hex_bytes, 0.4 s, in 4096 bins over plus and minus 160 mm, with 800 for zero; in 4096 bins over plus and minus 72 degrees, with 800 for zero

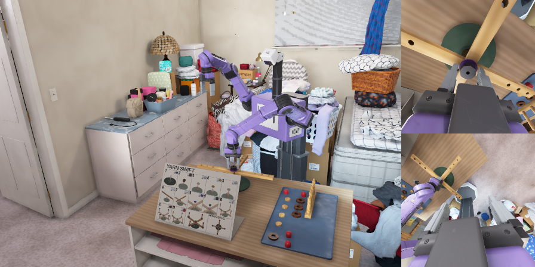R 18 432 1903, 0 100 0, -52 0 86, 94. L 147 848 1707, 0 100 0, 98 0 -17, 47. Base. Camera 1770, -2 34 94, 100 6 0

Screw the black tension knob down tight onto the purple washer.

8008008008008008000008047FF8008037FD3267F9800800800
